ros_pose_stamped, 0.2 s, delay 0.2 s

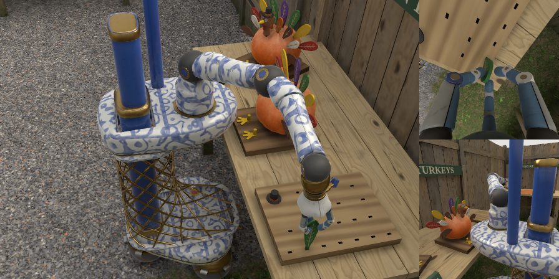R 297 -592 157, 14 0 -99, 0 -100 0, 20, tips 0 -17 147, 17 10 147, -15 9 147. Base. Camera -174 -1303 1230, 16 72 -68, 98 -21 0
pose: {position: {x: 0.2965, y: -0.5925, z: 0.1574}, orientation: {x: 0.998, y: 0.001, z: 0.071, w: 0.001}}
gripper: {position: 0.0203}
thumb: {thumb_x: 0.0000, thumb_y: -0.0169, thumb_z: 0.1471}
index: {index_x: 0.0171, index_y: 0.0099, index_z: 0.1471}
middle: {middle_x: -0.0154, middle_y: 0.0090, middle_z: 0.1471}
base: {forward: 0.0000, left: 0.0000, turn_left: 0.000}

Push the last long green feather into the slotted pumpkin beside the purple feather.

pose: {position: {x: 0.2977, y: -0.5923, z: 0.1300}, orientation: {x: 0.998, y: 0.000, z: 0.068, w: 0.001}}
gripper: {position: 0.0044}
thumb: {thumb_x: 0.0000, thumb_y: -0.0074, thumb_z: 0.1441}
index: {index_x: 0.0069, index_y: 0.0040, index_z: 0.1432}
middle: {middle_x: -0.0057, middle_y: 0.0030, middle_z: 0.1429}
